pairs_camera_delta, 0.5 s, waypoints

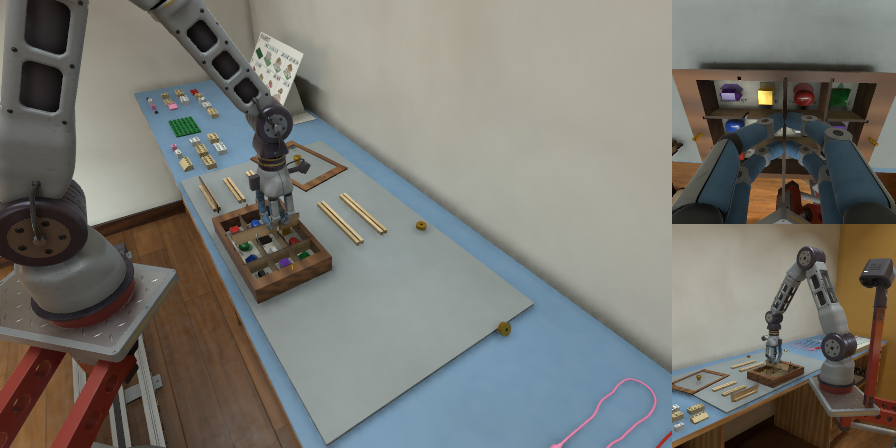R -143 -9 875, -5 78 63, 57 54 -62, 0, tips 18 -5 146, 18 8 146, -18 6 146, -18 -7 146. Base. Camera 1402, 0 -77 -63

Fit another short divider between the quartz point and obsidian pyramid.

position x=+1 y=+7 z=+5 rotation rx=+0.3 ry=+0.5 rz=-0.6 thumb thumb_x=+0 thumb_y=+27 thumb_z=-18 index index_x=+0 index_y=-38 index_z=-28 middle middle_x=+0 middle_y=-37 middle_z=-27 ring ring_x=+0 ring_y=+37 ring_z=-27
